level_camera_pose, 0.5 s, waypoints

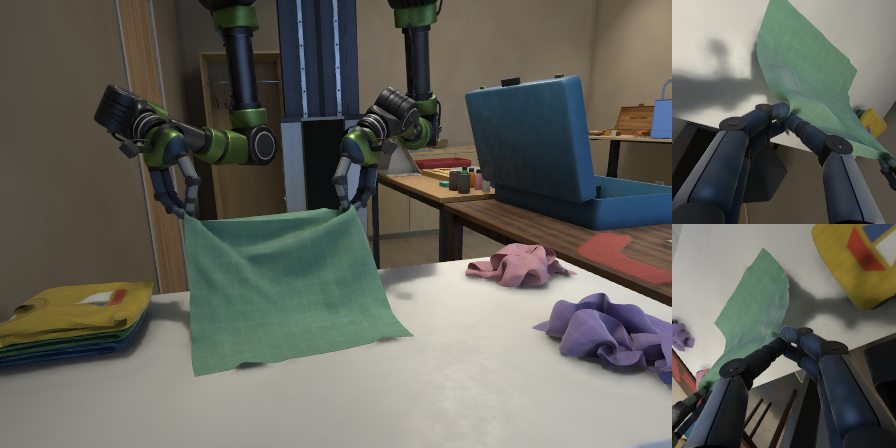R -277 143 754, 30 92 -26, -87 38 32, 0, tips 0 -2 145, 12 4 148, -12 4 147. L 20 163 820, -24 91 -32, -73 -39 -56, 0, tips 0 7 146, 12 -3 146, -12 -5 147. Base. Camera 1149, -1 24 97, 100 4 0
R431536439530592474413538532000t500500500i500500500m500500500 L505541455476591468427461444000t500500500i500500500m500500500 B500500500

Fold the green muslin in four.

R428541449517598490415520549000t500524485i500479489m500479488 L503546466479595478426469440000t500474484i500519490m500521489
